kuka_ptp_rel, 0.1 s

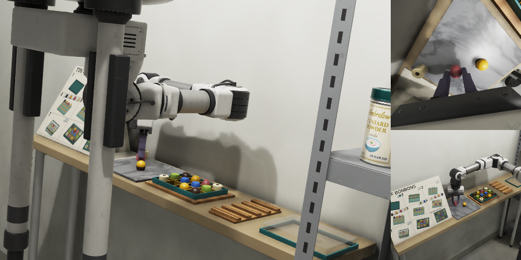R joints 12 90 -90 105 -90 90 -50, 617 322 48, 0 0 -100, -61 -79 0, 28. Torso joints 636. Camera -502 -987 440, 71 69 -17, 71 -70 12

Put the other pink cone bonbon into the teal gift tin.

PTP_REL {A1 2.14, A2 0.73, A3 0.95, A4 2.29, A5 1.02, A6 0.57, A7 0.56}
GRIP(23.7)
